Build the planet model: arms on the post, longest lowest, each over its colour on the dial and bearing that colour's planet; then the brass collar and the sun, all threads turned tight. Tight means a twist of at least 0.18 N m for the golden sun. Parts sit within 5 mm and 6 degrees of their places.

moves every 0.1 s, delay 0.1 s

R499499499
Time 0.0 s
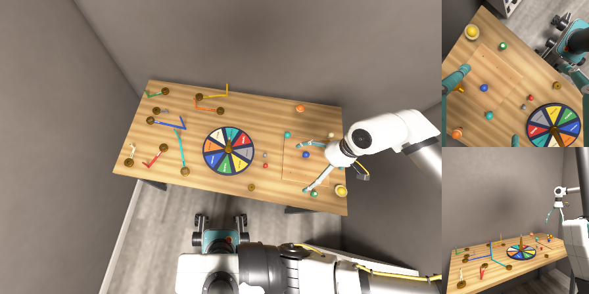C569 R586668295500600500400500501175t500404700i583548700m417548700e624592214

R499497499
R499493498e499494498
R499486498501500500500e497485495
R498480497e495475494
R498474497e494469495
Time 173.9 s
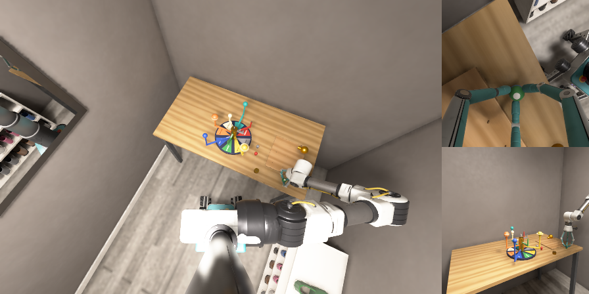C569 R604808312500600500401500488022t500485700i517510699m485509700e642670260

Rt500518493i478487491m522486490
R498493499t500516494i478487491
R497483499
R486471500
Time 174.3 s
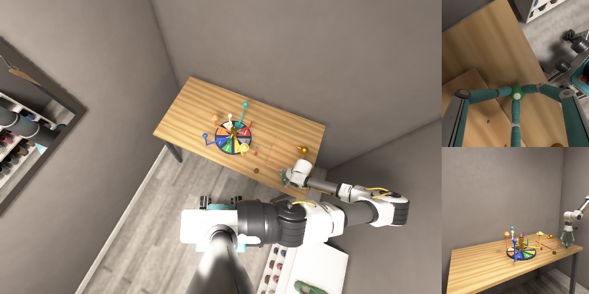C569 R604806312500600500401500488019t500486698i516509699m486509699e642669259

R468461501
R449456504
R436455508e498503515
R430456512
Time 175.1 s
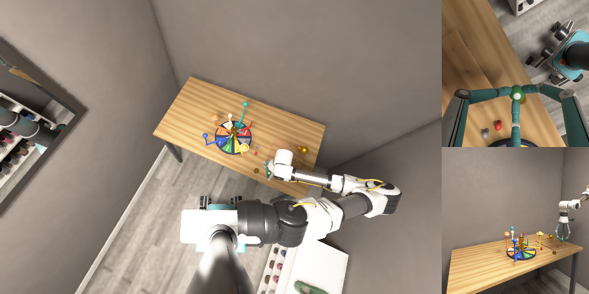C569 R567780320500600500401500488019t500486698i516509699m486509699e638675273

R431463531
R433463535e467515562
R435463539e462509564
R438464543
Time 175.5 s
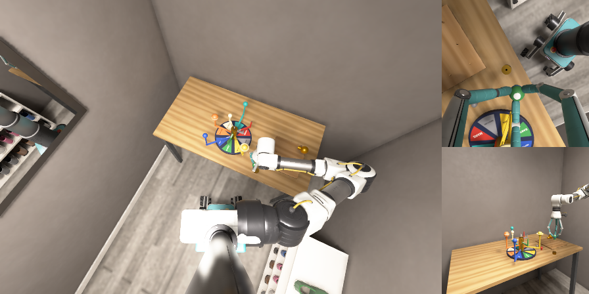C569 R548770329500600500401500488019t500486698i516509699m486509699e631681289

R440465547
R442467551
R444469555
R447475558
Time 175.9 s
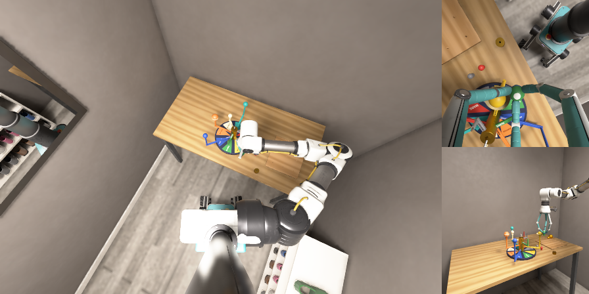C569 R527758348500600500401500488019t500486698i516509699m486509699e611682314

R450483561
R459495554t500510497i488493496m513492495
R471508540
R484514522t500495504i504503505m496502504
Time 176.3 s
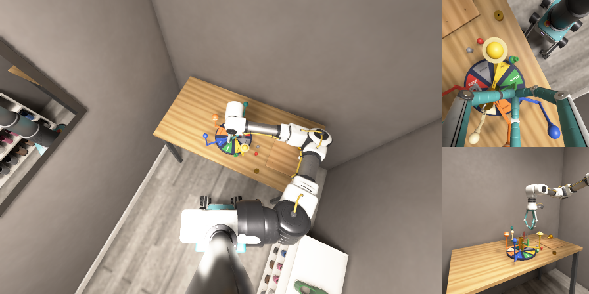C569 R514754364501600499401500488000t500495696i505503695m496502696e599682325

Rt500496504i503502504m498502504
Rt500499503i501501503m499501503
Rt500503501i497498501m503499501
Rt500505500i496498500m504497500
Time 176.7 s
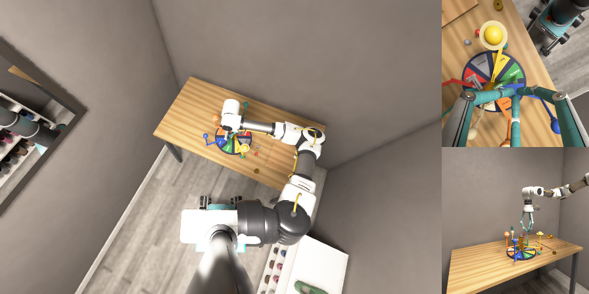C569 R512758368500600500401500488002t500493700i507504700m494504700e594683327

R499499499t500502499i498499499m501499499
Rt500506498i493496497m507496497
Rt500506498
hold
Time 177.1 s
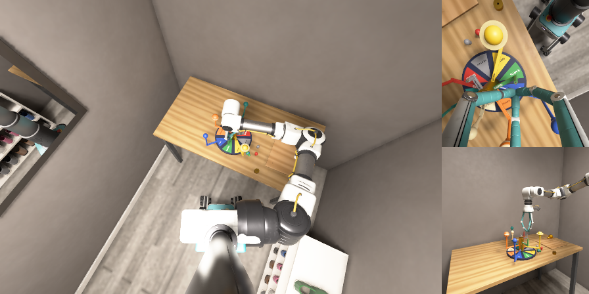C569 R512758368500600500401500488000t500495700i505503699m495503700e594683327

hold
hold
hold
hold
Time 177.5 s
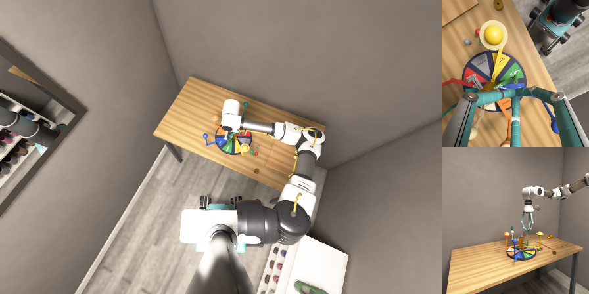C569 R512758368500600500401500488000t500495700i505503700m495503700e594683327

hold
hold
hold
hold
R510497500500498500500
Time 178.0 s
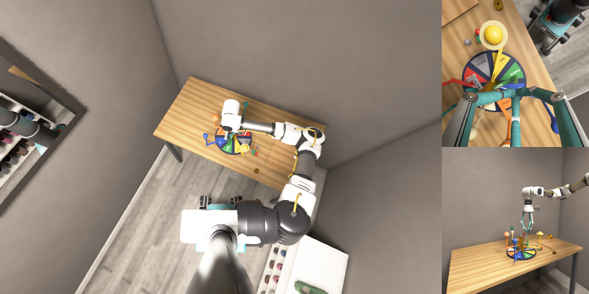C569 R512758368500600500401500488000t500495700i505503700m495503700e594683327

R523497500500496500500t500499499i499499499m501499499
R542503502500491500500t500490500i508504500m492504500
R557512502500486500500t500484500i514508500m486508500
R566520503500480500500t500486500m487508500
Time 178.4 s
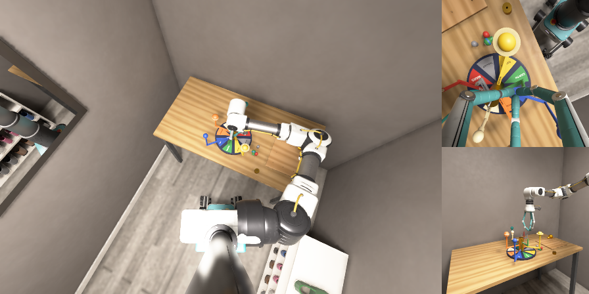C569 R523759369500600500402500480016t500485700i512507699m488507700e603682322

R570525503500477500500
R569529504500476500500
R567533504500477500500m499500500
R563539503501480500500e527499472
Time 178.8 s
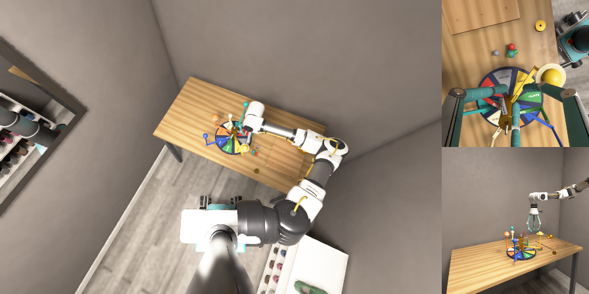C569 R543767370500600499409499458032t500478699i519511700m481512699e612681314

R558546503501483500500
R547554502501488500500
R535559501500492499500
R520553500
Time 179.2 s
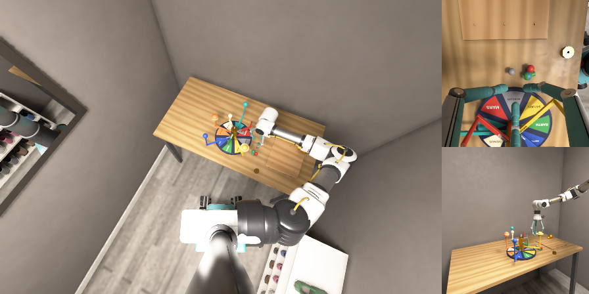C569 R561783372499600500418499442032t500478699i519511700m481511699e619682306

R509542499
R502525499
R500512499501500500500
hold
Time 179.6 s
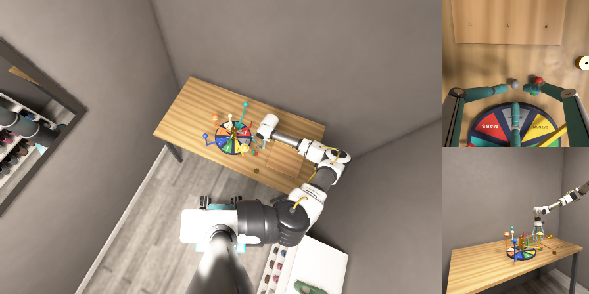C569 R565797372500600499420500440032t500478699i519511700m481511699e617688305

hold
hold
hold
R498512499
R498525499
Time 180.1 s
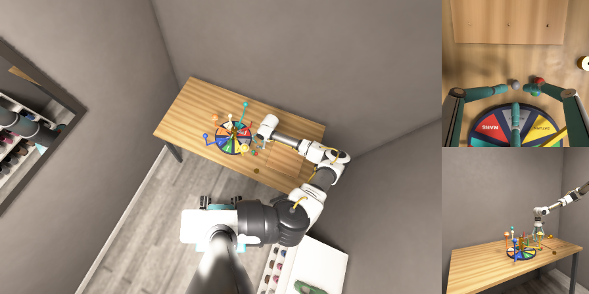C569 R565798372500600500420500440032t500478699i519511700m481511699e617689305

R498533499
R499531499
R499521499
Rt500502500i497499500m502499500
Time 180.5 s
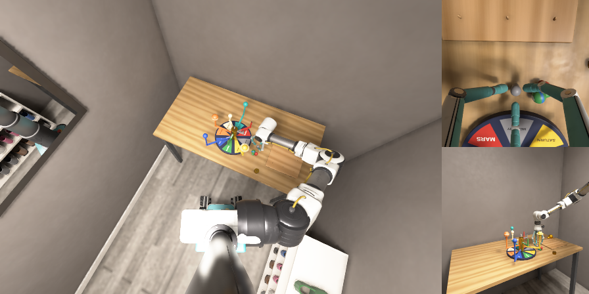C569 R565809372500600499420500440032t500478699i519511700m481511699e613694305

Rt500504500i495498500m504498500
Rt500504500i496497500m504498500
Rt500504500i496497500m504498500
R500499499t500504500i496497500m504498500
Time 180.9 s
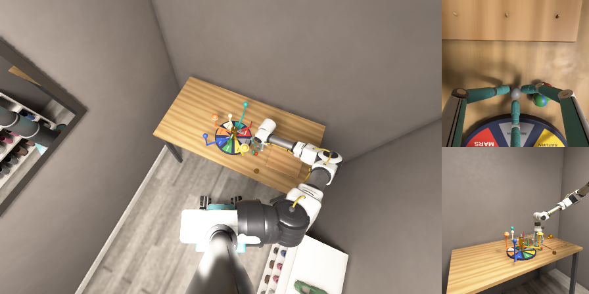C569 R565809372500600500420500440022t500482699i515508700m485509699e613695305

Rt500504500i495498500m504498500
Rt500504500i495498500m504497500
R499499499t500502499i496498498m504497498
Rt500508497i488492495m512493495
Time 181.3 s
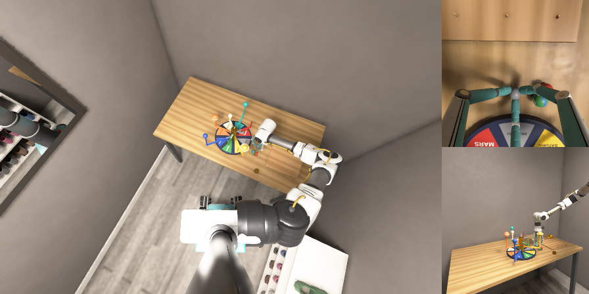C569 R565809372500600500420500440016t500485700i512507700m487508700e613695305

Rt500515494i480488491m520489491
R499497499t500517494i478487490m522488491
R497488500m521488491
R494476502e505488503
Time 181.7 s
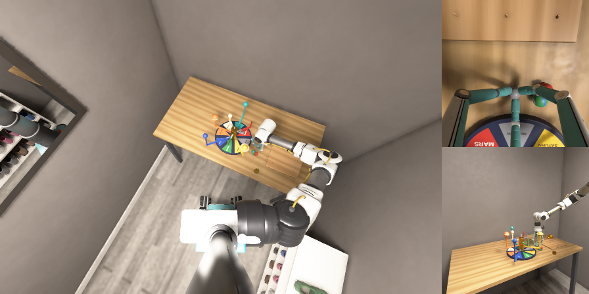C569 R565809372500600500420500440013t500487698i510506699m489507699e613695305

R484459506e504483507
R474445510e500479513
R465435513
R461430515
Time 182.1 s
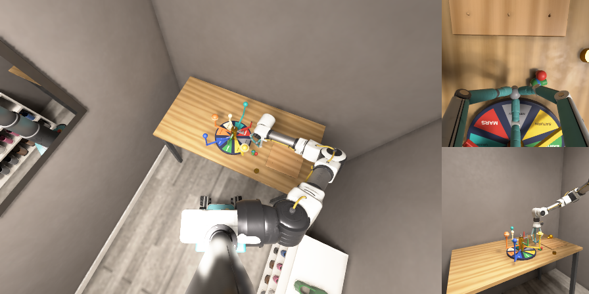C569 R560796375500600500420500440013t500487698i510506699m489507699e614690307

R460428515
R460427516
R459429516
R459434516e480476527
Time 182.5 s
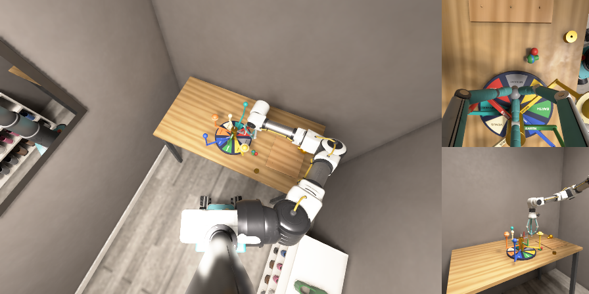C569 R547773380500600500420500440013t500487698i510506699m489507699e611683314

R465455513
R473479510
R484495505
hold
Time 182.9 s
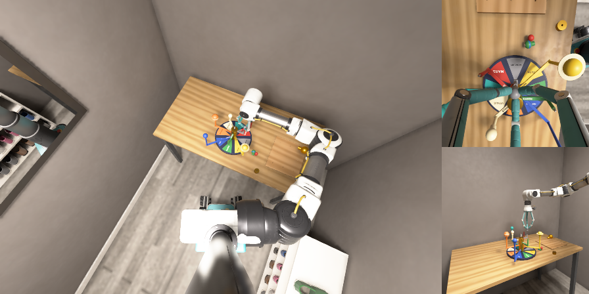C569 R536759385500600500420500440013t500487698i510506699m489507699e604677323

hold
hold
R500506497
R500512496
R500515496
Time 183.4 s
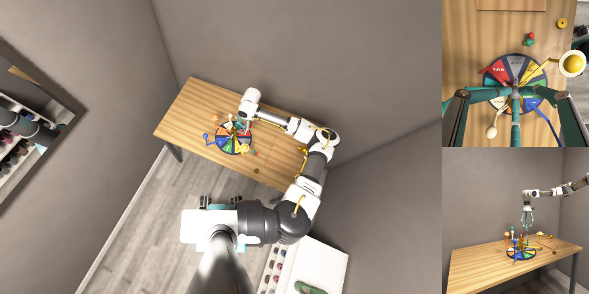C569 R536760385500600500420500440013t500487698i510506699m489507699e603677323

R499514497
R499511498
R499508499
R499506499
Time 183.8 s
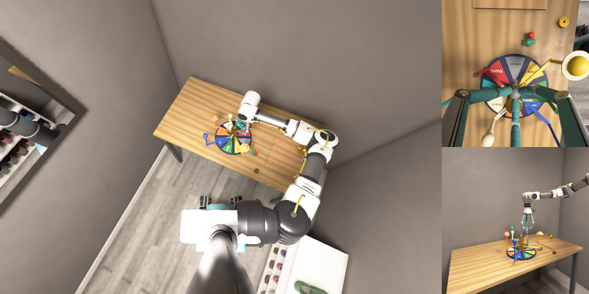C569 R536765384500600500420500440013t500487698i510506699m489507699e603680322

R499505499
R501506498502500503500
R503507497503500505500
R503508497503500505500
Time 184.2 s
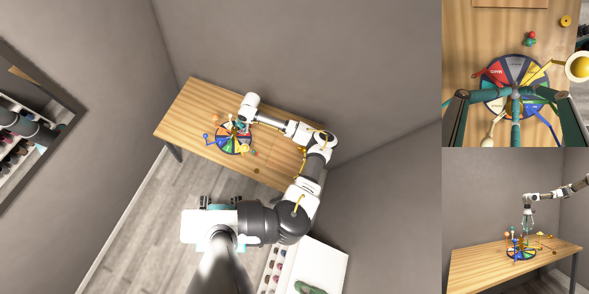C569 R537767384499600501420499440013t500487698i510506699m489507699e605681321

R502509497
R500508498
hold
hold
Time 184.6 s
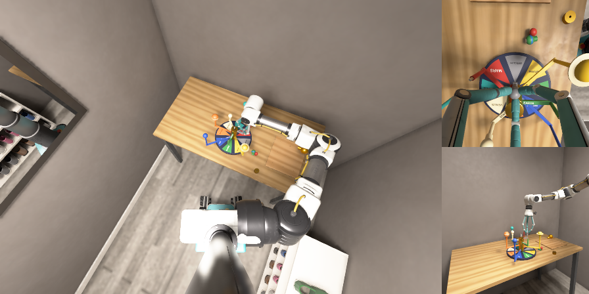C569 R537769384495600503420498440013t500487698i510506699m489507699e606682319

Ri479486490
hold
hold
hold
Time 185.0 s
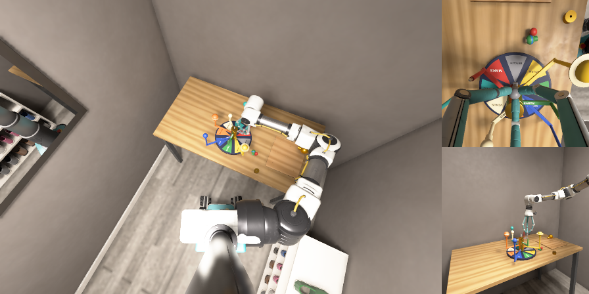C569 R537769384495600503420498440013t500486698i511506699m489507699e606682319

R496500500498500497500
R494498502497500495500t500512496i484490493m515491494
R494496502497500495500t500504499i494497498m505497498
R495495501t500499500i500501500m499500500
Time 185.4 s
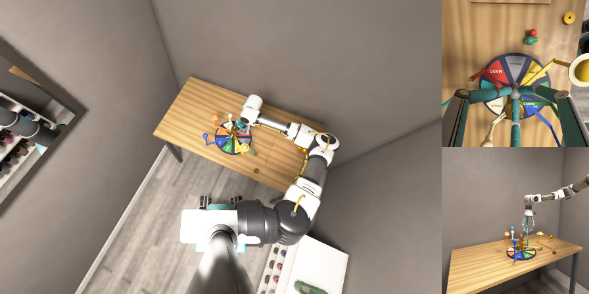C569 R537769384497600501420499440013t500486698i511505699m489507699e604682321

R496495500t500499500i501501500m499501500
R499493498t500498500i501501500m499501500
R502484495500498500500t500498500i502501500m498501500
R508476490500494500500t500498500
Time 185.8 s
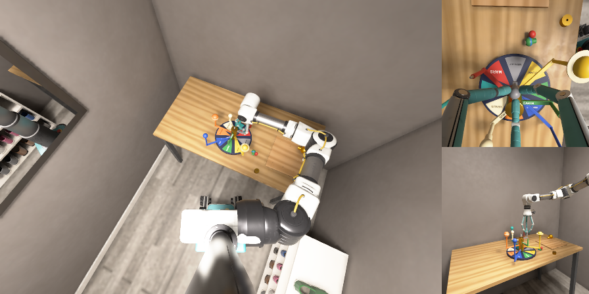C569 R536768384500600500420500440018t500484699i513507699m487508699e603681322

R520481478500483500500t500494500i507504500m494503500
R532494466500470500500m494503500
R540509458500459500500i505503500e542491465
R542519456500453500500e540494462
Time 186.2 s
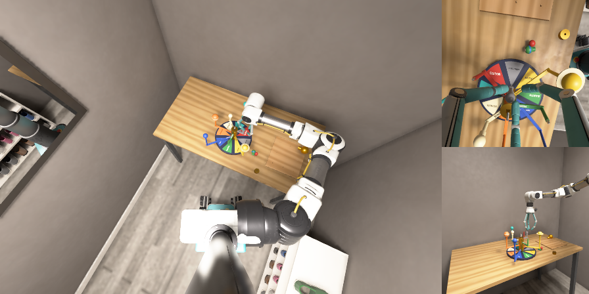C569 R542763379500600500430500428030t500478699i518510699m482511699e610678317

R540532457500454500500t500499501i501501500e535498462
R537545459500458500500e528505464
R530559466500469500500e517513472
R521566475500480500500
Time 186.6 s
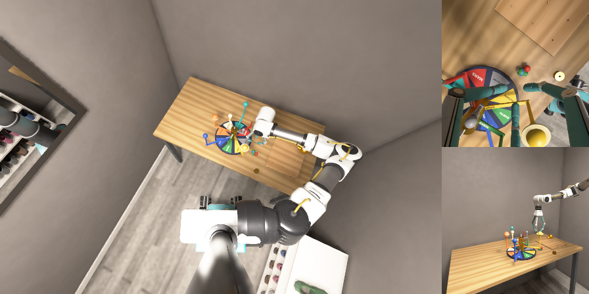C569 R557775364500600500480500402034t500476700i521512699m480512699e623678303

R512561485
R506549493
R501530497
hold
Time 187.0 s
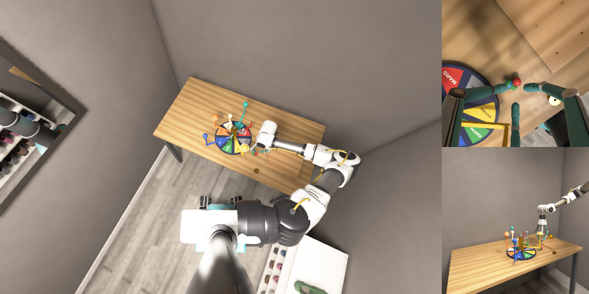C569 R561793359500600500492500400034t500476700i521512699m480512699e622684301

hold
hold
hold
R500513498
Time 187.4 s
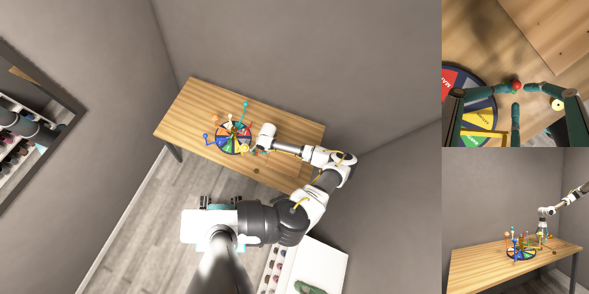C569 R561797359500600500492500400034t500476700i521512699m480512699e621686301

R500526498
R500534498
R500532499
R499522499
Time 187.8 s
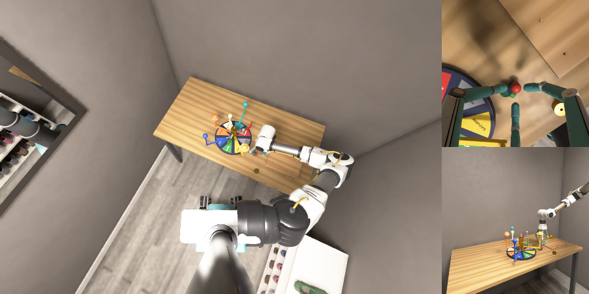C569 R561804359500600500492500400034t500476700i521512699m480512699e620689301

Rt500503500i498499500m501499501
Rt500505500i496498500m503498501
R499500499t500506500i496498500m504498500
Rt500505500i496498500m505497500
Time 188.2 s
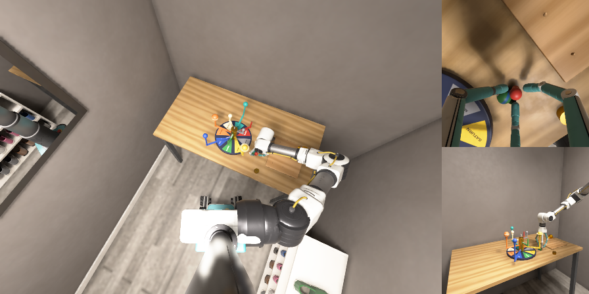C569 R561809359500600500492500400030t500479700i519511699m481511700e618692302

Rt500505500i496498500m505497500
Rt500505500i496498500m505497500
Rt500506500i496497500m505497500
Rt500504498i495497498m506497498
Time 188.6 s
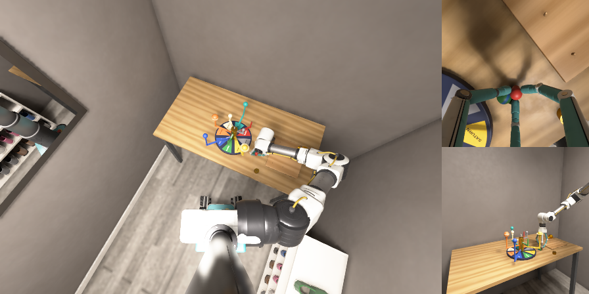C569 R561809359500600500492500400019t500486700i515509700m486508700e618692302

Rt500510496i486492495m514492494
Rt500516493i478487490m522487489
R499497499t500517493i477487490m523486489
R499489499m522487490
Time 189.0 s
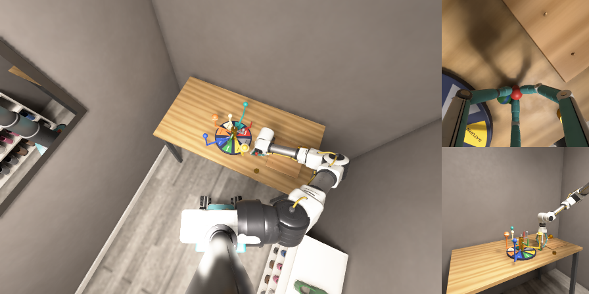C569 R561809359500600500492500400015t500488699i513508699m488507699e618692301

R499476500
R498457503
R497441508
R494432517e508470508
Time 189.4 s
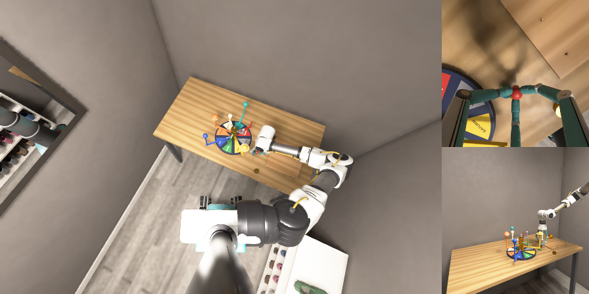C569 R561801359500600500492500400015t500488698i513508699m488507699e620689301

R491429526e501471515
R488433538499502500500e493473523
R485438548499503500500
R484445556499504499500
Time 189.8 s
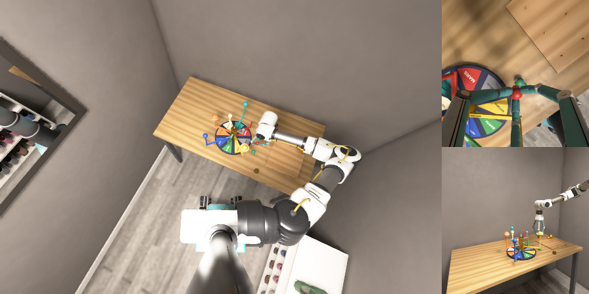C569 R559778369499600500491500400015t500488698i513508699m488507699e621679305

R482450561500504499500
R481455563500504499500
R481462562500504500500
R484476551
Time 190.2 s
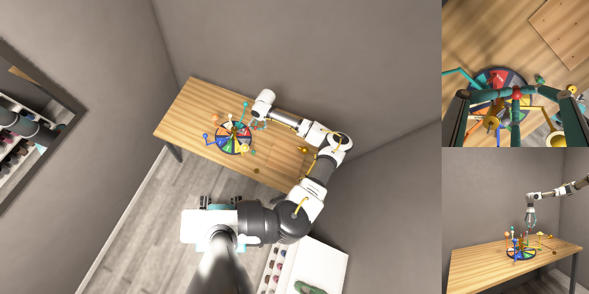C569 R553761392500600499486500401015t500488698i513508699m488507699e608673320

R488490537501502500500
R494498520
hold
Rt500515495i477487489
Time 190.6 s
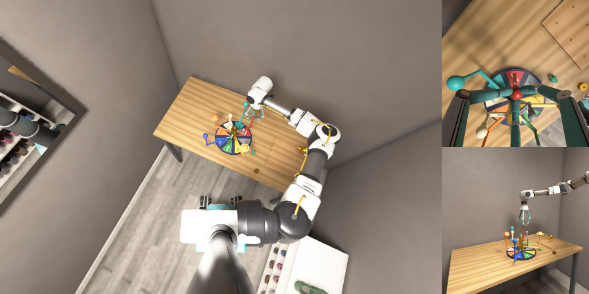C569 R550759401500600500484500401015t500488698i513508699m488507699e602672325

hold
R499500499
hold
R500503499
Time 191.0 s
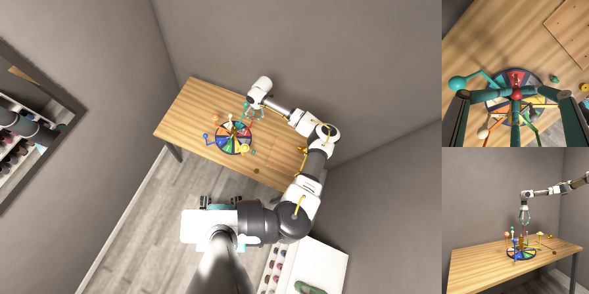C569 R550759401500600500484500401015t500488699i513508699m488507699e602672325

R501509499
R501514499
R500515499e496504502
R499512499
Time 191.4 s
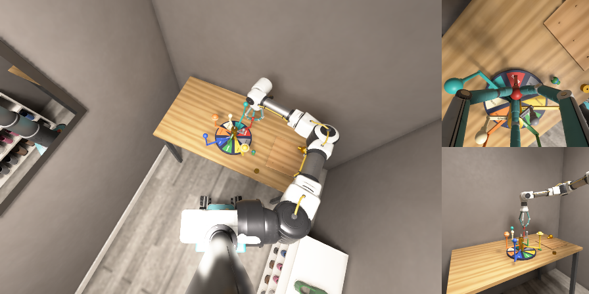C569 R551763401500600500484500401015t500488699i513508699m488507699e601674325

R499509499
R499507499
R499506499
R501506500499500502500
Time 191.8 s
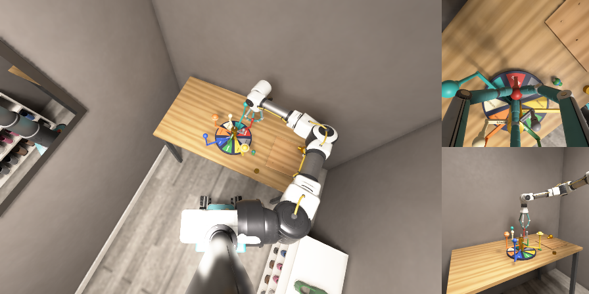C569 R551766402500600500484500401015t500488699i513508699m488507699e600675325

R505507501498500505500
R508509502498500506500
R508510502498500506500m523488490
R506510501
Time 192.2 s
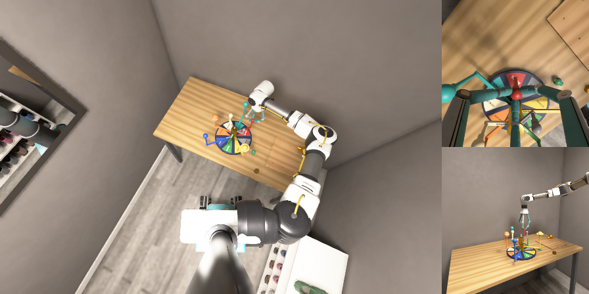C569 R553769402494600498484497401015t500488698i513508699m488507699e601676325

R503510500
R501509499
R500506499500500500500
hold
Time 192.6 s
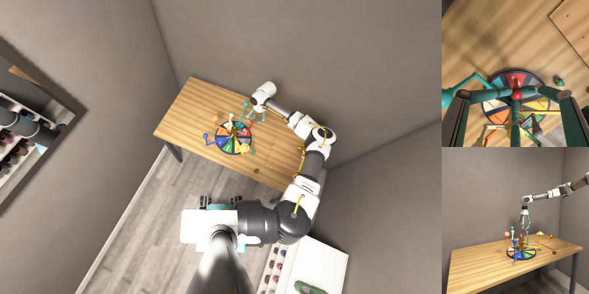C569 R553771403492600497484496401015t500488698i513508699m488507699e601678325

hold
R496499497501500497500
R493495496502500495500
R491493496502500494500
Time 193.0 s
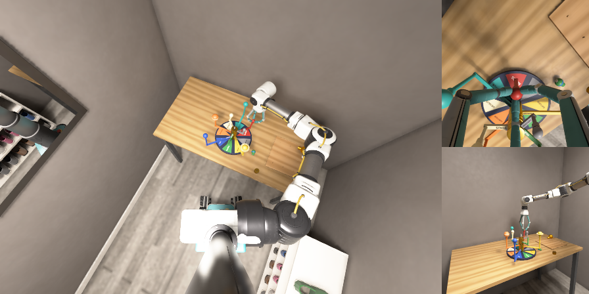C569 R553771403494600498484497401015t500488698i513508699m488507699e601677325

R491491496502500494500t500511496i483491493m517491493
R492491497t500504499i494497498m506497498
R495493498501500497500t500499500i501500500m499500500
R498494498t500499500i501500500m499501500
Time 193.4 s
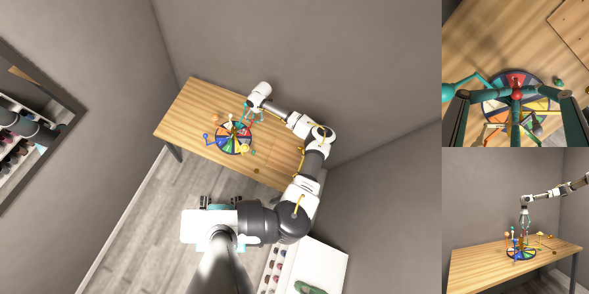C569 R551769402499600500484500401016t500487699i514508699m488508699e600677325

R499492498t500498500i501501500m499501500
R500481496500502499500t500498500i502501500m499501500
R502472493498506499500t500494500i505503500m495503500
R505476483495518496500t500493500i504502500
